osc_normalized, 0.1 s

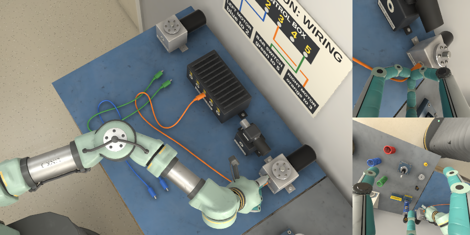R 449 -287 283, 0 0 -100, 0 100 0, 142, tips 0 -82 147, 71 41 147, -71 41 147. L 718 9 40, 64 14 -76, 74 16 65, 1, tips 0 6 130, 9 -4 133, -9 -4 133. Base. Camera 403 -162 1256, 14 34 -93, 92 -39 0

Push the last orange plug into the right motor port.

[0.000, 0.000, 0.000, 0.000, 0.000, 0.000, -1.00, 0.000, 0.000, 0.000, 0.000, 0.000, 0.000, 0.000, 0.000, 0.000, 0.017, 0.002, 0.002, 0.000, 0.000, 0.000, 1.00, 0.000, 0.000, 0.000, -0.009, 0.004, -0.006, 0.007, 0.004, -0.006, 0.000, 0.000, 0.000]
